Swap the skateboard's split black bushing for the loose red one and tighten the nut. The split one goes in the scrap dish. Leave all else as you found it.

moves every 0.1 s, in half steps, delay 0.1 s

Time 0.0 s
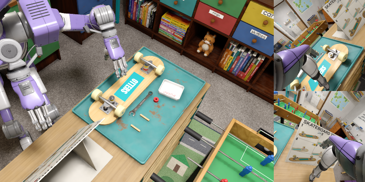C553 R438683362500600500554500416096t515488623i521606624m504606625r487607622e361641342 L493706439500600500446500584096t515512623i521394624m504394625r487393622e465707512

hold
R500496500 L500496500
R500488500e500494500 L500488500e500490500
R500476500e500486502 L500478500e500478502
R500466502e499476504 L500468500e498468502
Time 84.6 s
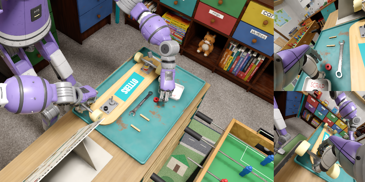C553 R468719395500600499558501581056t515512624i524582625m507584626r490543556e397634348 L550731422500600500492500600041t515481625i524425626m506426625r490460566e507663501

L478530501
L484532500
Rt501519497 L494524501
L498514500
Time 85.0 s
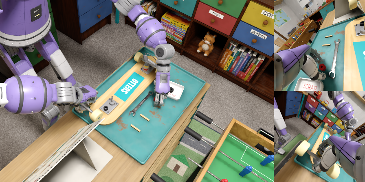C553 R468719395500600499558501581056t515512625i524582625m507584626r490543556e397635348 L546737422500600500493500600050t515485625i524421626m506421625r490460566e504666502

hold
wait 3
Lt500496500i500503500m500503500
Rt501518498i498493500 Lt500493500i500505500m500505500
Li500505500m500505500
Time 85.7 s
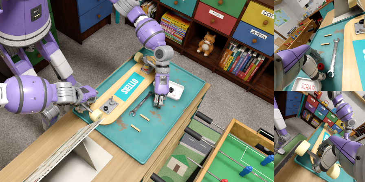C553 R468719395500600499558501581056t515512624i524582625m507584626r490543556e397634348 L546739422500600500493500600049t515485625i524421626m506421625r490460566e504667501

Lt500495500i500506500m500505500
Rt501520497i499492499 Lt500496500i500506500m500505500
Rt501521497i499491499m500488497 Lt500496500i500506500m500505500
Lt500496500i500506500m500505500
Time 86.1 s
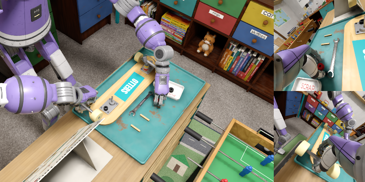C553 R468719395500600499558501581056t516512624i523582626m507584626r490543556e397635348 L546739422500600500493500600035t515478625i524428626m506428625r490460566e504666501

Rt501520497 Lt500496500i500506500m500505500
Ri498492499 Lt500495500i500506500m501505500
Lt500495500i500506500m501505500
Rt501519498m500490498 Lt500495500i500506500m500505500
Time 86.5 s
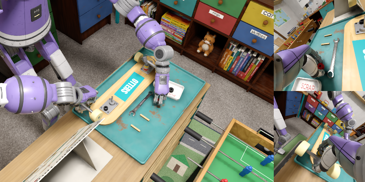C553 R468719395500600499558501581056t516512624i524582625m506584625r490543556e397635348 L546739422500600500493500600023t515473625i524436626m506434625r490460566e504666501

Lt500499500i499502500m500501500
Lt500494498i499503498m500503498r500500499
Lt501488496i499505497m500505497r500500497
Rt501520497m501489498 Lt501484495i499507497m499506497
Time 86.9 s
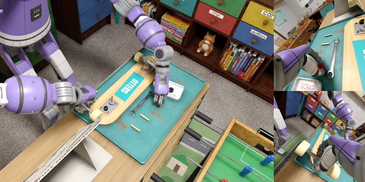C553 R468719395500600499558501581056t516512625i523582625m506584625r490543556e397635348 L546739422500600500493500600019t515472625i524439626m507437626r490460566e504666501

Lr500500497
Lt501486496r500500497
Lm500506498
L500498500r500500497
